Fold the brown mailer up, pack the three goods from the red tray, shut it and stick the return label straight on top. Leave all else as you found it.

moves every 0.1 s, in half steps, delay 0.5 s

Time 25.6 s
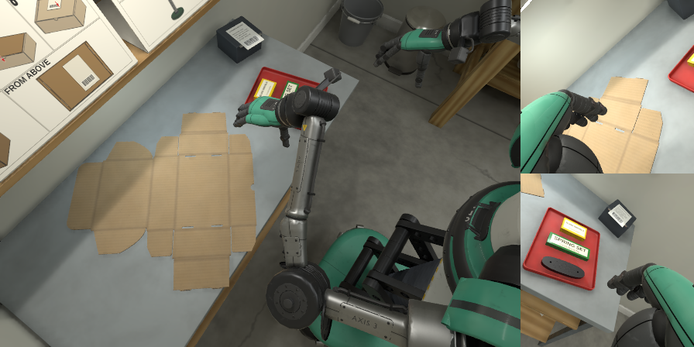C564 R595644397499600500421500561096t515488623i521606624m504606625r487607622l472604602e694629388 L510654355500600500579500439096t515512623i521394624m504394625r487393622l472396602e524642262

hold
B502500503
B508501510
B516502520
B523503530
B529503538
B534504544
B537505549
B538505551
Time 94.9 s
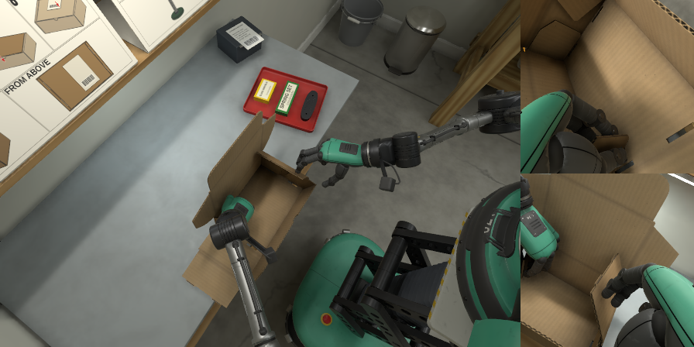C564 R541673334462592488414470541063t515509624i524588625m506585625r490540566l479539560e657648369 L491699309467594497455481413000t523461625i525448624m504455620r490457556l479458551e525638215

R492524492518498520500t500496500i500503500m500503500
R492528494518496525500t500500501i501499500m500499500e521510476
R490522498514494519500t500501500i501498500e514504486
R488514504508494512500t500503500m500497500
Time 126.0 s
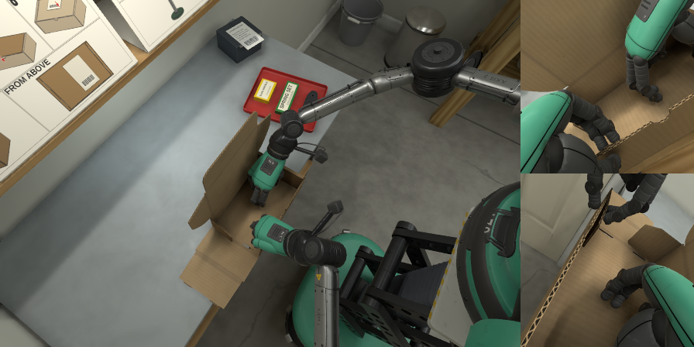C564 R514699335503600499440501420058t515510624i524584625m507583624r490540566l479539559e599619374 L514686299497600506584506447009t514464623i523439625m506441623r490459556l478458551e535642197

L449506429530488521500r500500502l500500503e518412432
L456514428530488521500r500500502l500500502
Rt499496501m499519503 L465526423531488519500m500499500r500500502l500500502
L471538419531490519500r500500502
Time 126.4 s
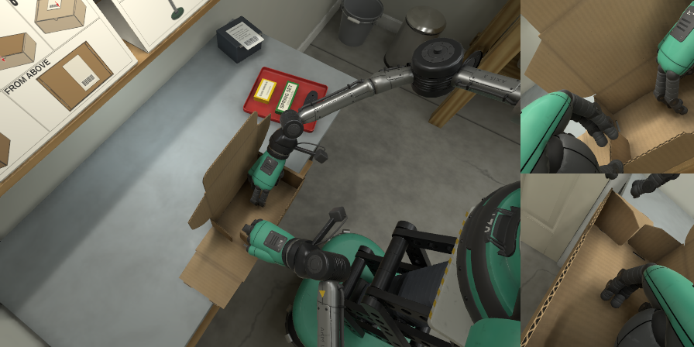C564 R514699336503600499440501420059t515511624i524584625m506584624r490540566l479539559e599619374 L509677293490598516586517451027t514473624i523431625m506432624r490460559l478460553e536634187

L476546416531490519500r500500502
Rm499518502 L481542427529490519500
Rt499498500i500498501m500507502 L488526460
Rt500506499i499495500m500498500r500500498l500500499 L494510489
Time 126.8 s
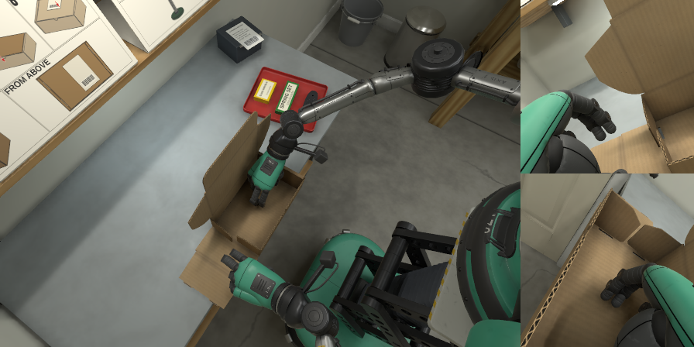C564 R514699335502600499440501420060t515510624i524584625m506585624r490540566l479539559e599619374 L499677278473590535585540465041t515481624i523425625m507426625r490460563l478460558e540616172

Rt500513499i499492500m500493500r500500497l500500497 L495502502500498500500
Rt500516498i499493499m500493499r500500497
R507528505502500494500t500514499i499495500m500495500r500500497l501501497
R507528505t500509499i500497500m500497500r500500497 L496502500500500500500
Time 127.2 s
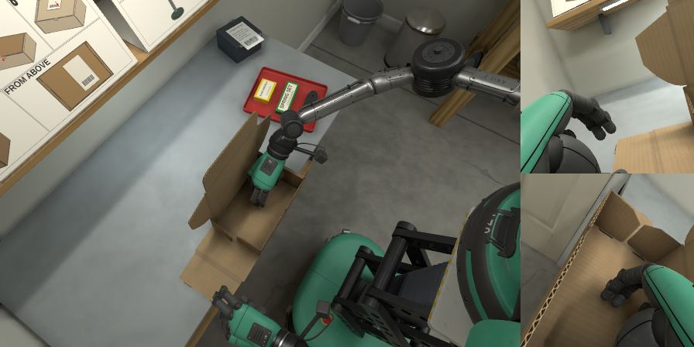C564 R514699335503600499440501420060t515510625i524584625m506585625r490540566l479539559e599619374 L494685261458575551580557482041t515481625i523425625m507425625r490460565l478461559e542609168

Rt500502500i500499500m500501501r500500497l501501498
Rt500499500m500502501r500500497l500500498
Rt500497500i500500501m500503501r500501498l500500498
Rt500496500i500501500l499500500
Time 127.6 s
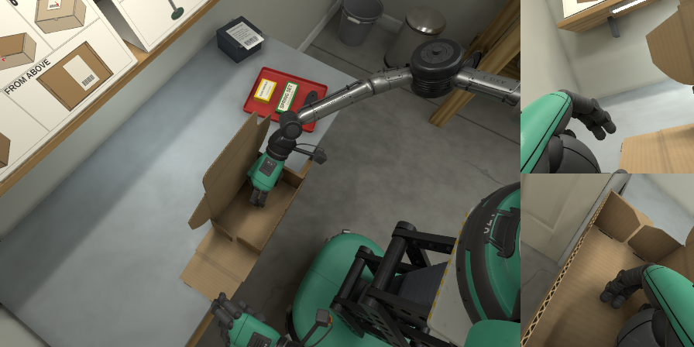C564 R513699335503600499440501420056t515511625i524582625m506582624r490540564l479539557e598619373 L493686260457574552580558484041t515481625i523425625m507425625r490460565l479461559e542610168

Rr499501501l500500501 L498500504
Rt500495501m500504502r499500503l500500502
Ri500501501l501499503
Rr500499503 L497500501
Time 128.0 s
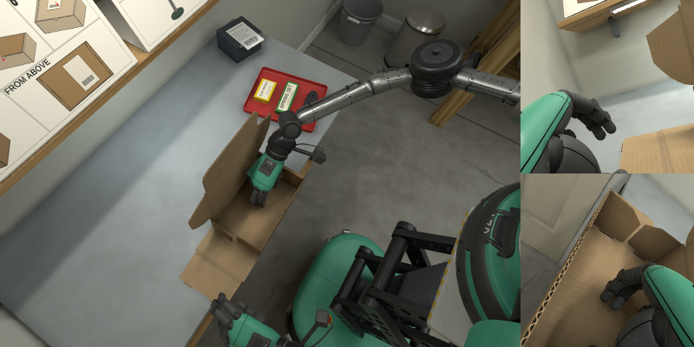C564 R513699335504600499440501420050t515516624i524582625m506580624r490540560l479540554e598619373 L493686260456573552580558484041t515481625i523425625m507425625r490460565l479461559e542610168

hold
Rt500494500l500500501 L497502501t500499500m500501500
Ri500502500r500500501l500500501 L497522497502498501500t500496499i500501500
L496546488505494504500t500499500
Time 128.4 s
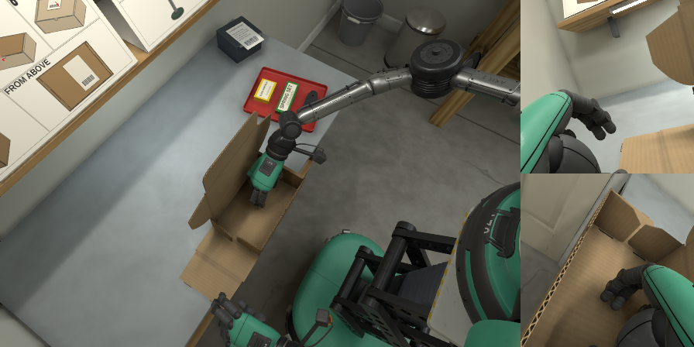C564 R513699335504600499440501420050t515516624i524582625m506580624r490541561l478540555e598619373 L493686260456573552580558484041t515481625i523425625m507425625r490460565l479461559e542610168

Rr500500501 L497562481508490506500
Rl500500501 L497564481508490508500
L483556493508490508500
L466544510508490508500
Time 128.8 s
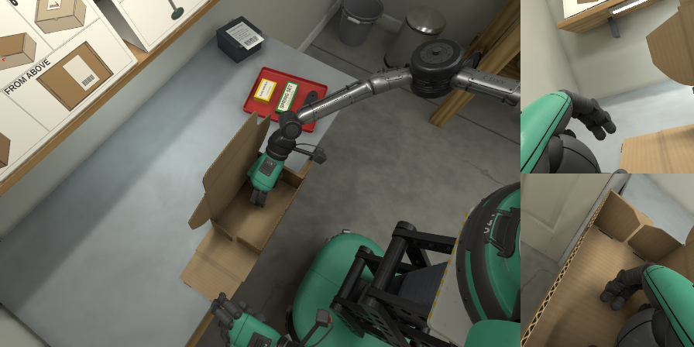C564 R513699335504600499440501420050t515516624i524582625m506580624r490540563l479539557e598619373 L493686260456573552579559484041t515481625i523425625m507425625r490460565l479461559e542610168

L451528523507494505500
L445510529
L458480524
L482450512e480468492
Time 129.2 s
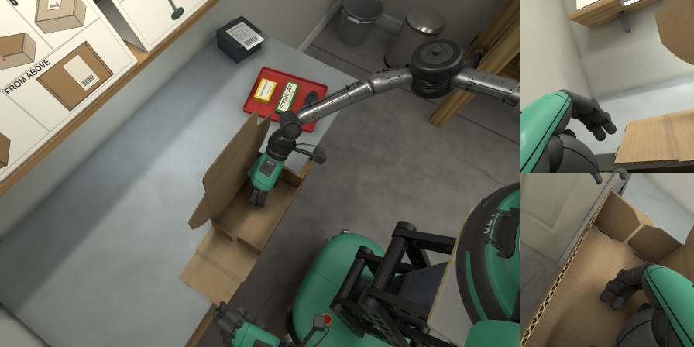C564 R513699335503600499440501420051t515515624i524582625m506579624r490540564l478539558e598619373 L493698256450568553577563492039t515480624i523426625m507426625r490460566l479461559e548622169

L499432508e477450482
L505428515
L507432520500496496500m500501500
L509434525499494491500
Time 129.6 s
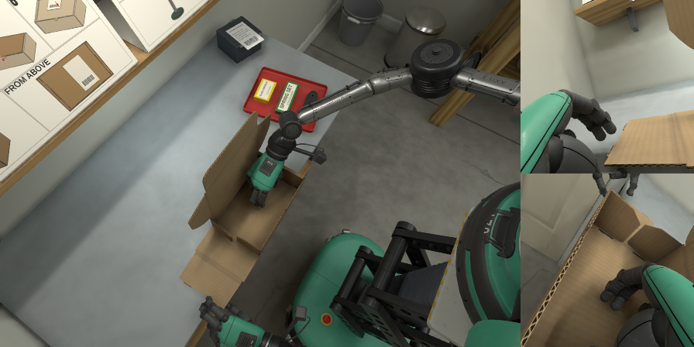C564 R513699335503600499440501420051t515515624i524582625m506580624r490540564l478539559e598619373 L483702260445564554575566498039t515480625i523426625m507426625r490460566l479461559e551634174

L509442530499496482500
L508452532500500474500
L508466532500502468500t500498499
L508474532499502465500i500499500m500499500
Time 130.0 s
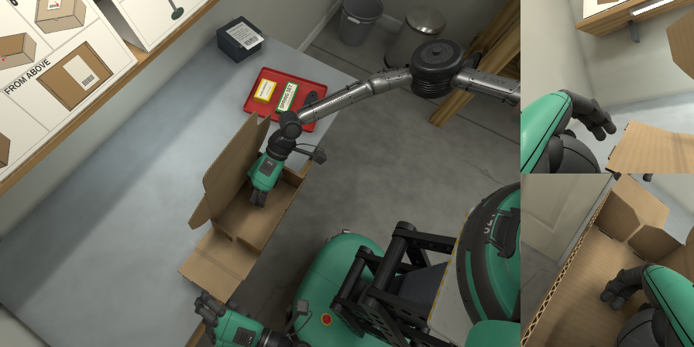C564 R513699335503600499440501420051t515515624i524582625m506580624r490540564l478539559e598619373 L483688263446565553576565498040t515481625i523426625m507426625r490460566l479461559e547626171

L507480529497506466500
L507486525494514467500t501500500
L505492524494518467500
L506496522494518467500t502502500i500499500m500498500
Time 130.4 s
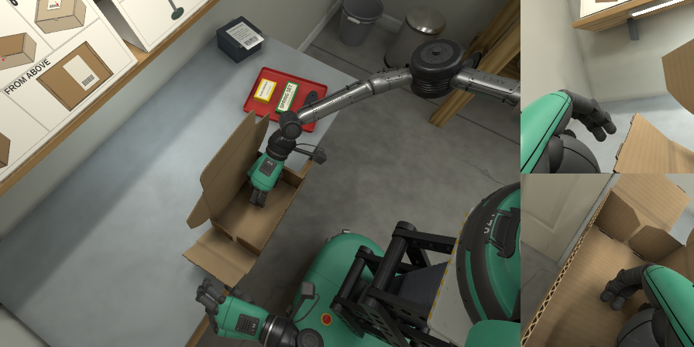C564 R513699335503600499440501420051t515515624i524582625m506580624r490540564l478539559e598619373 L486676268454572552584554500040t515481625i523426625m506427625r490460566l479461559e543617170

L509498521494520474500t502505500i500497500m500496500
L509498519493524480500t502505501
L509500519492528488500t501505501
L512500518492532494500t501504501
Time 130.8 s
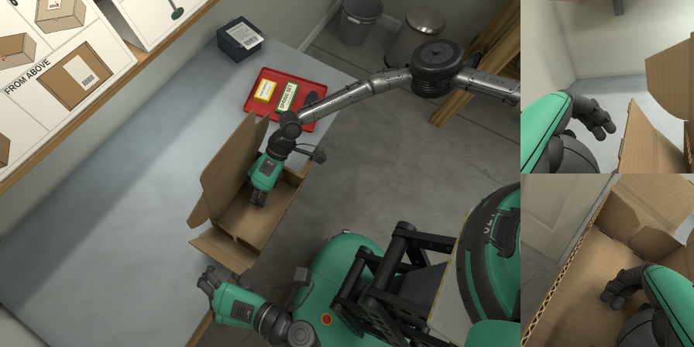C564 R513699335503600499440501420051t515515624i524582625m506580624r490540564l478539559e598619373 L489673274477582552594532492039t514480624i523425625m507426625r490460566l479461559e540610170

L513502516492534499500
L513502516493536501500t501503500i500499500m500499500
L525500523493528506500i500497500m500497500
L542500530493518512500i501497500
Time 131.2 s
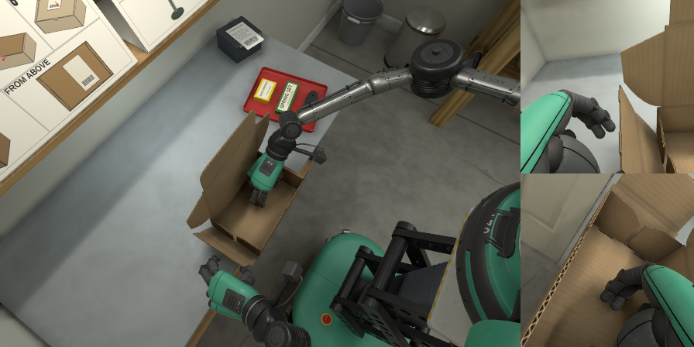C564 R513699335503600499440501420051t515515624i524582625m506580624r490540564l478539559e598619373 L492672278499586550596515476046t515483624i523423625m507422625r490460566l479461559e538606171

L543502531496512516500t499500499
L532502528498514514500i501499500
L520504526500516515500t499499500
L518506525501518513500t500500501
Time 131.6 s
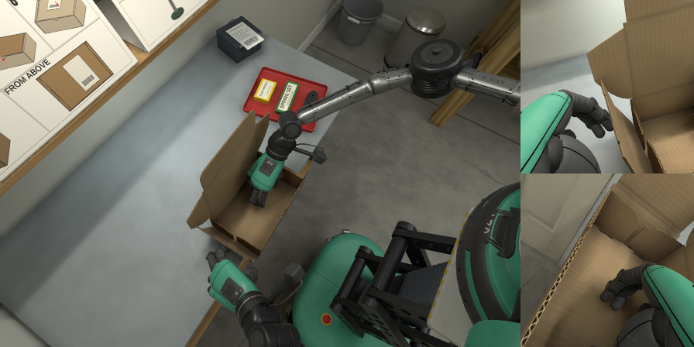C564 R513699335503600499440501420051t515515624i524582625m506580624r490540564l478539559e598619373 L496672281510589544587514453051t516487625i523421625m507421625r490460566l479461559e537606171

L522510526503518519500
L524514530504516526500t500502500i500499500m500499500
L523516527504514528500i500499501
L514518519503512525500
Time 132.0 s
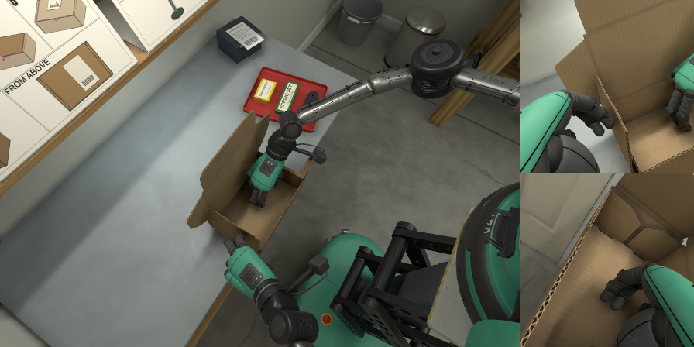C564 R513699335503600499440501420051t515515624i524582625m506580624r490540564l478539559e598619373 L504672287505591541580521443054t515487624i524418625m507419625r490460566l479461559e537610172

L507518514504510521500
L504520510505508519500
L502522512503510519500i501501500e514526502
L502526512504514517500t500499500i501499499m500501500e511524505
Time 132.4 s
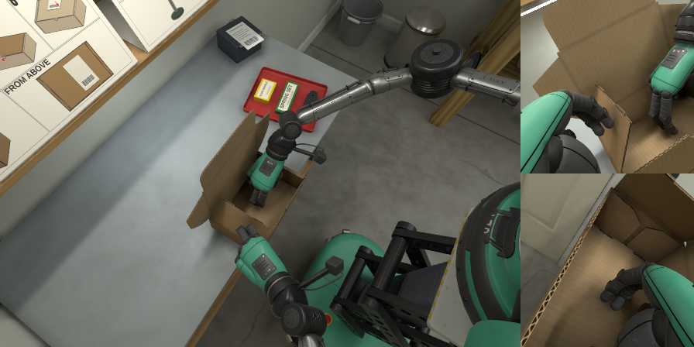C564 R513699335503600499440501420051t515515624i524582625m506579624r490540564l478539559e598619373 L509674292495590543568535435055t515488625i523417625m507419625r490460566l479461559e538617173

L499528513502516512500t500498500i500502499e508522508
L499528513498514504500t500496500i500501500e499514508
L496524514492514492500t501486499i500507500m500506499r500500499l500500499e472488516
L495524513486516481500t502477496i500511499m499511498r500500497l501500497e447464523
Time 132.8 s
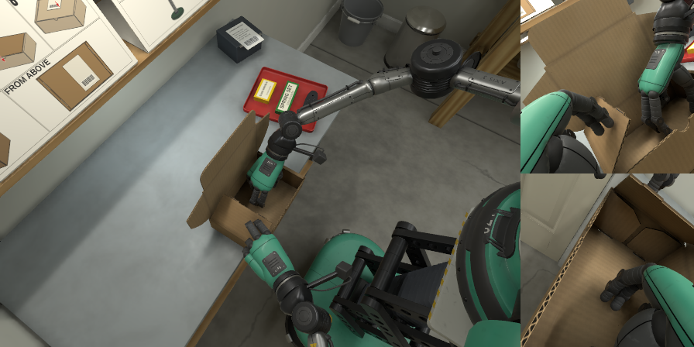C564 R513699335503600499440501420051t515515624i524582625m506579624r490540564l478539559e598619373 L510677294484587547556547432057t515489624i523416626m507418625r490460566l479461559e542624174

L491520507485508479500t502475494i499513498m499514497e450462522
L489518500487498479500t499509501i500499500m500499501r500500502l500500501e470478516
L490512498493494486500t498515502i501495501r500500502e486492507
L491508501497496492500t497518502m500493502r500500502
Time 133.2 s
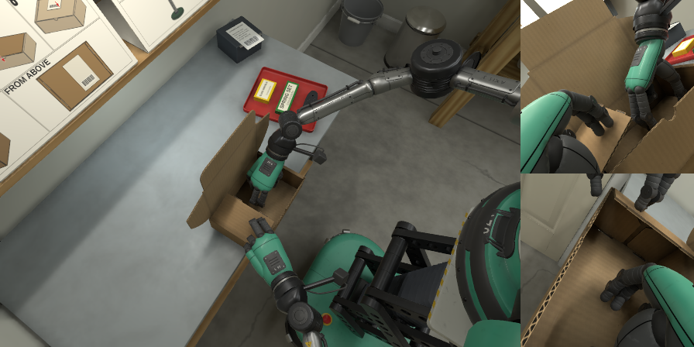C564 R513699335503600499440501420051t515515624i524582625m506580624r490540564l478539559e598619373 L511682297484586549546550427054t515486624i523416625m507419625r490460565l479461559e543628175

Lt499506501m500495502r500500501l500500501
Lt500499500
Lt500496500i500501500m500499501
L495506502493494495500t500495499m500502499
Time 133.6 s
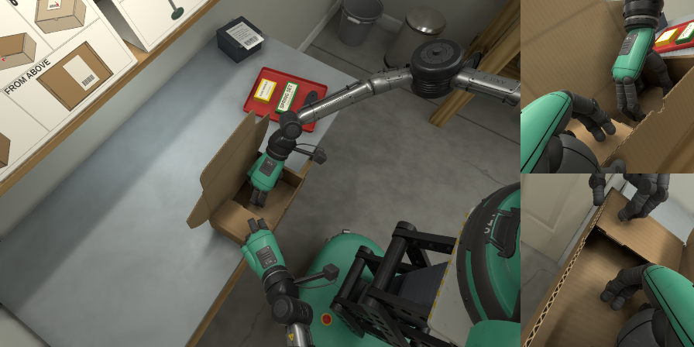C564 R513699335503600499440501420052t515515624i524582625m506580624r490540564l478539559e598619373 L511686297498591541549537421036t516476623i523425625m506426624r490460565l479461558e535622179

L491510505486486488500t501490499i499504500m500506499r500499498l500500499
L491514505482482486500t501485498i499507499m499509498r500500497l501500497
L495514502482480492500t501482497i499510499m499511498r500500497
L496514500482478497500t499506501i500498500m499502500r500500502l500500501
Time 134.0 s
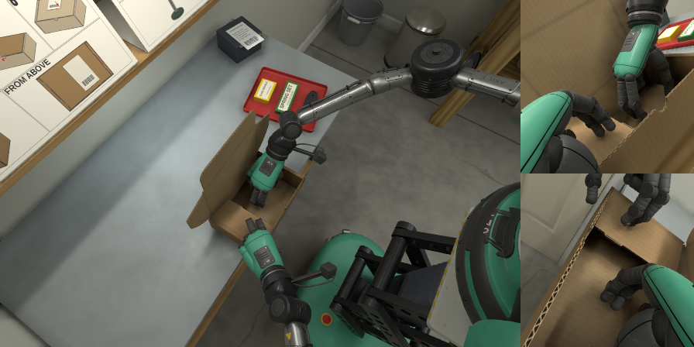C564 R513699335503600499440501420052t515515624i524582625m506580624r490540564l478539559e598619373 L511686297499591541550536421051t515486625i524422625m506419626r490460566l478461559e534622180

L493514501484478498500t499510501r500500502
L493514501482480501500t499512501i501494501
L495512502481482505500t500505500r500500501
L495512502480484507500t501500500m499500501
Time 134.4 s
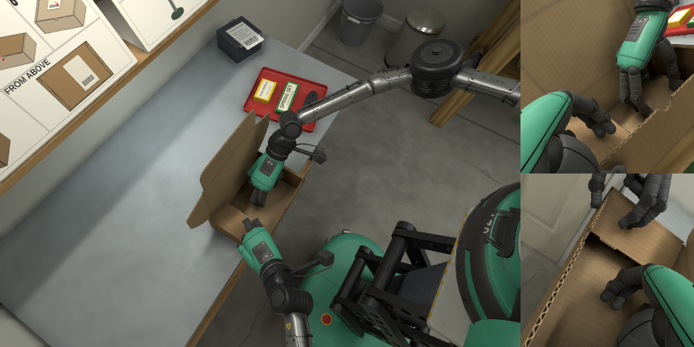C564 R513699335503600499440501420052t515515624i524582625m506580624r490540564l478539559e598619373 L510688297501595533560525424036t516476624i523428625m507422625r490460564l479461557e532623182

L497512503480486507500t500498500
L497510503482488508500m499500501
L497510503482490508500
L495510502482490508500
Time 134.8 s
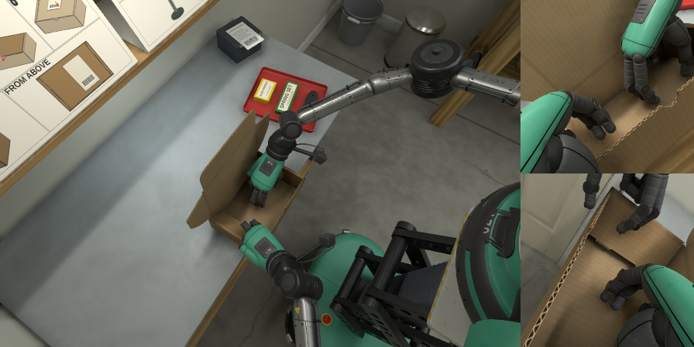C564 R513699335503600499440501420052t515515624i524582625m506580624r490540564l478539559e598619373 L510690297497598521570517431045t515484624i524424625m507424625r490460565l478461559e532628186

L494510504482490508500
L496510505476492512500m499500500e492520544
L498512504470494516500t500501500i500499500
L496512500472504516500m498499500
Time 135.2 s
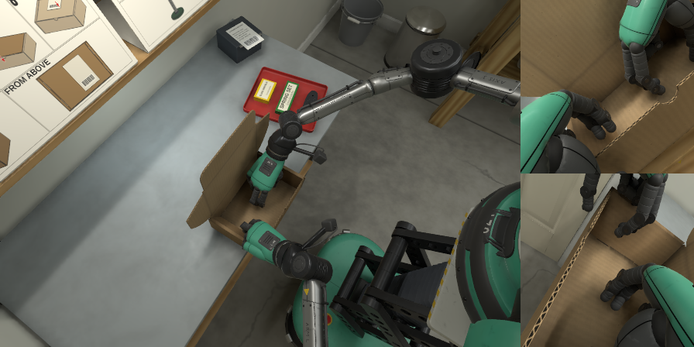C564 R513699335503600499440501420052t515515624i524582625m506580624r490540564l478539559e598619373 L509692297490599507576512436044t515483624i524424626m506424626r490460566l478461559e531633192

L493510495478518512500
L491508490482526508500t500504500i500496500m498495501
L490506487487530505500t500501500i500499500m498497501
L488504486490534502500t500504500i500496500m498493501
